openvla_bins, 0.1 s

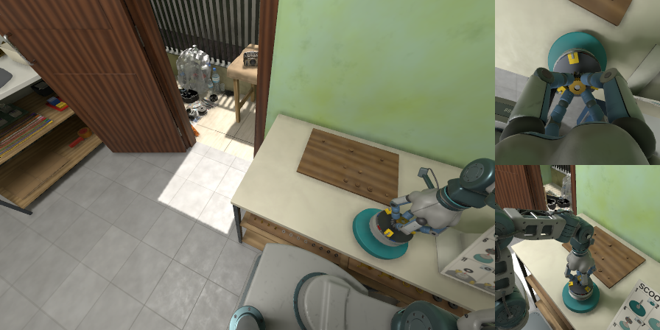R 490 175 592, 0 56 83, 67 62 -42, 25, tips 0 -21 157, 21 0 157, 0 22 157, -22 0 157. Base. Camera 1540, 0 -56 -83

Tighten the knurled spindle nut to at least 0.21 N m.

128 128 128 128 154 166 15 128 128 128 128 128 128 128 128 128 128 128 128 128 128 128
